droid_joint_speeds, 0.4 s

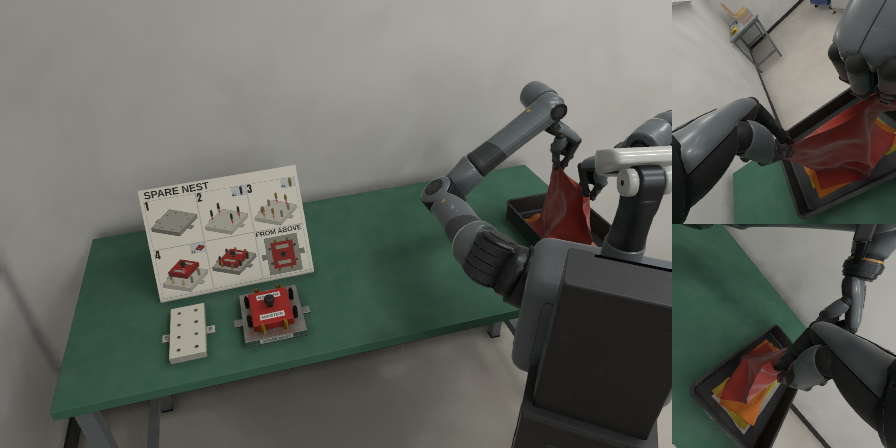R joints 115 61 -89 103 -72 53 -166, 484 46 1034, 6 -4 -100, 62 79 0, 0, tips 12 40 124, 24 49 124, 6 45 64, -14 43 57. L joints 66 50 -27 97 83 -93 2, 608 130 1039, -6 5 -100, -62 78 8, 0, tips 15 -41 124, 24 -52 125, 6 -45 63, -14 -43 56. Torso joints 520. Base. Camera -802 129 1778, 73 36 -58, 41 -91 -6

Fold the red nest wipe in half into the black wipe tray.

[-0.01, 0.00, 0.00, -0.01, 0.01, 0.01, 0.00, 1.00, 0.000, 0.000, 0.000, 0.000, 0.000, 0.000, 0.000, 0.000, 0.000, 0.000, 0.000, 0.000, 0.00, -0.01, -0.01, 0.00, 0.00, 0.00, 0.00, 1.00, 0.000, 0.000, 0.000, 0.000, 0.000, 0.000, 0.000, 0.000, 0.000, 0.000, 0.000, 0.000, 0.000, 0.000, 0.000, 0.000]
